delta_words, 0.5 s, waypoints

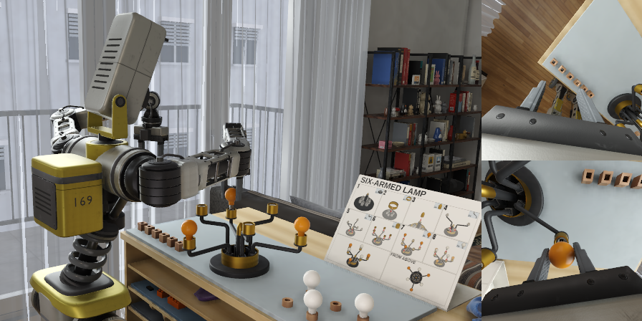R -18 431 1667, 1 100 -3, -84 2 54, 44. L -300 345 1786, 0 100 0, 93 0 -38, 60. Base. Camera 613, 1 18 98, 100 -3 0

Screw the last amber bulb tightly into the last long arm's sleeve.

R down 11 near 1 close 2 L right 0 B500500500
